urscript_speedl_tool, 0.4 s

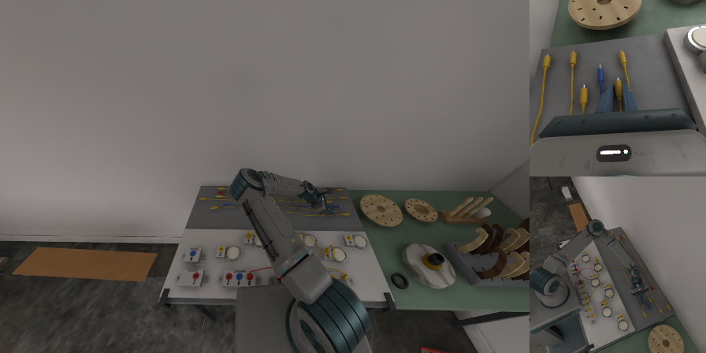R 348 769 546, 74 68 -4, -6 0 -100, 17. Base. Camera 785, 0 69 72, 100 0 0

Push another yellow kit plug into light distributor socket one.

speedl(in_tool([0.003, 0.001, 0.001, 0.00, 0.00, 0.00]), a=5)
rq_move(255)
set_base([0.000, 0.000, 0.000])
